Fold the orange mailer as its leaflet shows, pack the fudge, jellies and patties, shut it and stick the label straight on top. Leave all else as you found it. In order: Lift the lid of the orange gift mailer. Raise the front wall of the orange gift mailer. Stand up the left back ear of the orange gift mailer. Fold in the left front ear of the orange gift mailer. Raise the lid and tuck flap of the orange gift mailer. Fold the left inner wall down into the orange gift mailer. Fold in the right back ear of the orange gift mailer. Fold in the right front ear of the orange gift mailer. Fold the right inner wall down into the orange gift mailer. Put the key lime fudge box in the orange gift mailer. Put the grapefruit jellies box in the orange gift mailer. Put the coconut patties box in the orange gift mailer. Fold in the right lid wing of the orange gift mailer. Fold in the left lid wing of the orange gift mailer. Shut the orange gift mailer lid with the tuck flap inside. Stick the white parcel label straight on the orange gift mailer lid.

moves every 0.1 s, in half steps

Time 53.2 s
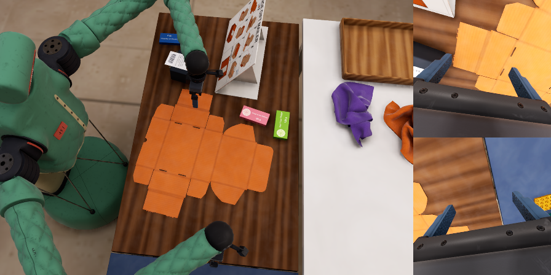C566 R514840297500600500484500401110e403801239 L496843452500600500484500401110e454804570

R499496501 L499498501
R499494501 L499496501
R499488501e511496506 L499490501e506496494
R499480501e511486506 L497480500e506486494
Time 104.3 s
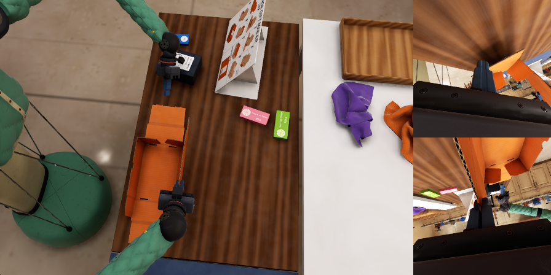C566 R483814348504560580401494510002e382778224 L462854457493571430565450443000e374777574

hold
L489514483
L480532466500502500500
L480540455
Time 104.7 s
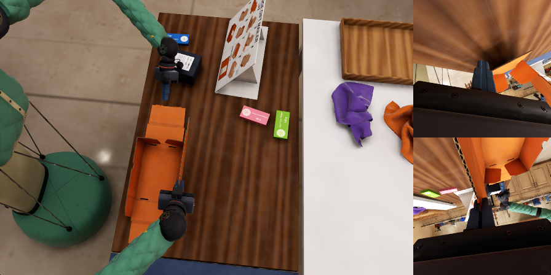C566 R483814348504560580401493510002e382778224 L460859453492571430564450442000e375779573

R499502501 L487536456
R500506514493500501500e527494516 L492534455
R501512530486500503500e542490526 L492530452500500500510
R503514540483498503500e551488531 L490498448500500500507
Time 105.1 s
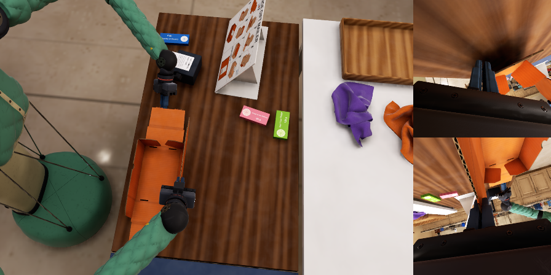C566 R483817352502567574401493510002e386776226 L458866443491571430565450442010e379786568

R501510538484500501500 L487458445500498500518
R499502527 L482434445500494500500e523490492
L477430449501488501525
L476444453508480500500
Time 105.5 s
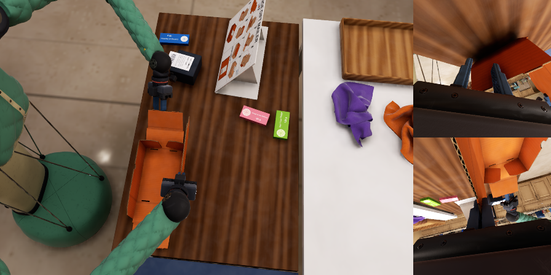C566 R483818356502571570401493509002e391773229 L455853433496572430568451446037e382783568

L477466458514474500514
L479474465517470500500
R500498503500502500500 L477480466518468501510
R499498501 L477486466517466500500
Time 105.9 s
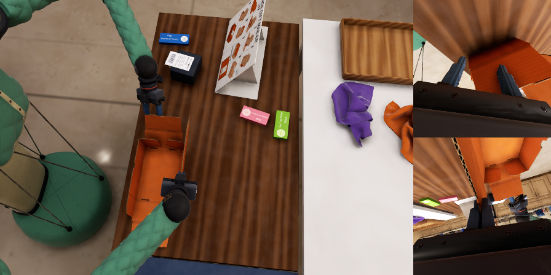C566 R484818356501570571401492509002e391774229 L451849425510580441580458457061e385782567

L480490466514466497510
L479492465514466497500
L482492465514466497505
L485496465513464496500
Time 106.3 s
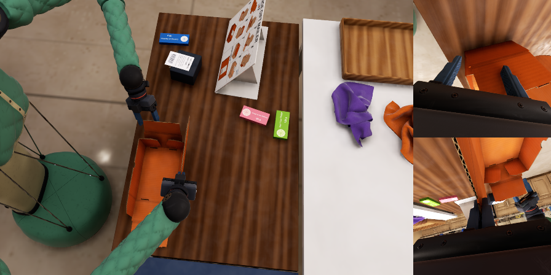C566 R483818356502570571401493510002e391774229 L448848418526585454588459475076e389789562

L487500465511464492505
L489502466510466490500
L492500466510466490505e535558442
L489500466511464489500e538560434
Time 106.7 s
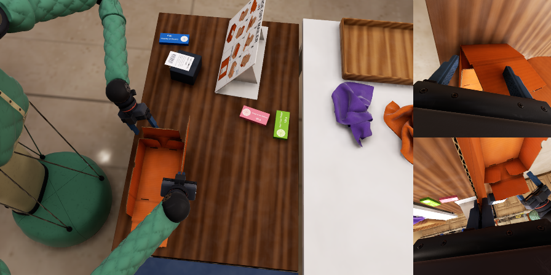C566 R483818356502570571401493510002e391774229 L446848411542585469589454495086e394801552

L489500469511466489500
L492502480507480493500
L494500492
hold
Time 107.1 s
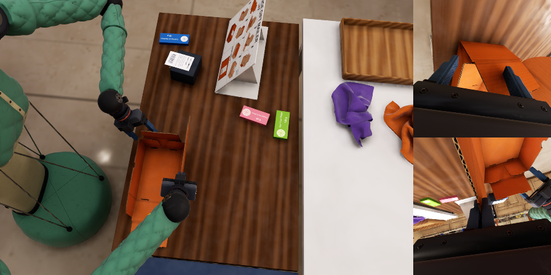C566 R484818356502570571401493510002e391774229 L445848407549584478587451504086e398809543

hold
hold
hold
L499500501
hold
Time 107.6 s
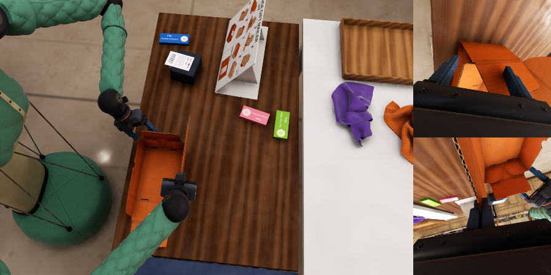C566 R484818356502570571401493510002e391774229 L445849407549585478587451504086e398809543

hold
L499498501
hold
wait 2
R486496503 L513498499500496500500
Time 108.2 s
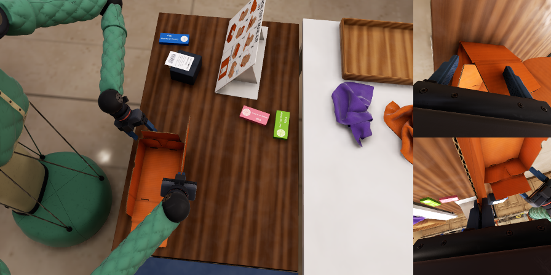C566 R483818356502570571401493510002e391774229 L445849407549585478587451504086e398809543

R472494503 L527498496500492500500
R465492504 L531498494500490497500
R467492504 L530498496500490497500
R479494504 L518498499
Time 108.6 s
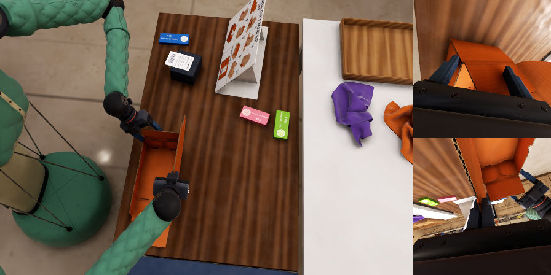C566 R477817356504571571401494511002e388773227 L452849407551584482586450510086e400810540

hold
hold
R497498503
R497500503
R497504503 L499496499503506494500
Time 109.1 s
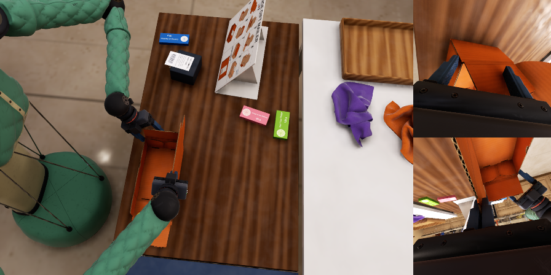C566 R477817356504571571401494511002e388773226 L452849407550584482586450510086e401810540

R497508503 L494494497507512490500
R496510501 L493494499507514487500
L493494499509516489500
L494496494511522489500
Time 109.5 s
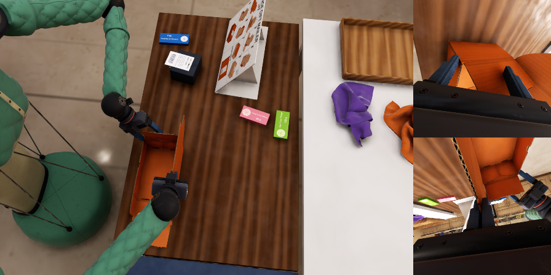C566 R477817356504571571401495511002e388773226 L451848406555581481583444498086e401809540

R497510503 L494496492516528490500
L494496489517532492500
L494498489517532492500
L494500489517532494500
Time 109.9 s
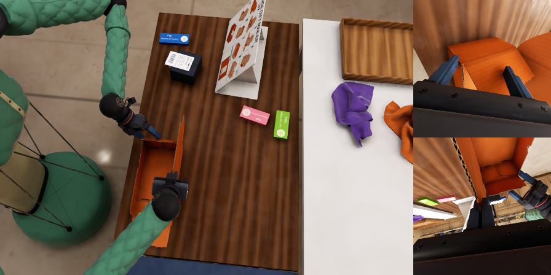C566 R477817356504571571401494511002e388773226 L450848404556580479576440474086e404805540

L494502489517532497500
L493504487518532501500
L493506487518532504500
L493508487518532507500e534472486
